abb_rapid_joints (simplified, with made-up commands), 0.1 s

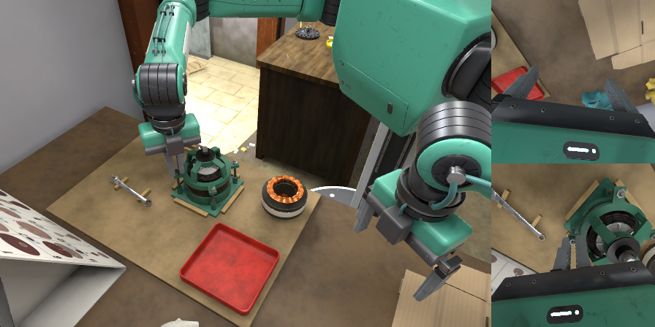R joints 94 19 -96 84 94 -86 -20, 634 -32 918, 0 0 -100, -100 9 0, 9. L joints 98 75 -82 124 101 -102 50, 441 369 1014, 0 0 -100, 0 100 0, 110. Torso joints 566. Base. Camera 754 502 1446, -35 -63 -69, -89 46 2
T_ROB_R: MoveAbsJ [94.2,18.6,-95.5,83.8,94.2,-86.3,-19.8], v10, fine, tool0;
T_ROB_R: g_MoveTo 9.2;
T_ROB_L: MoveAbsJ [98.2,75.2,-82.3,123.9,100.6,-101.8,49.9], v10, fine, tool0;
T_ROB_L: g_MoveTo 110.0;
Set_torso [565.6];
Set_base [0.0,0.0,0.0];

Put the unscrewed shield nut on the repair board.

T_ROB_R: MoveAbsJ [94.2,18.6,-95.4,83.8,94.2,-86.5,-46.7], v10, fine, tool0;
T_ROB_R: g_MoveTo 7.9;
T_ROB_L: MoveAbsJ [98.3,75.2,-82.2,123.9,100.7,-101.9,50.0], v10, fine, tool0;
Set_torso [564.4];
Set_base [0.1,0.0,0.0];
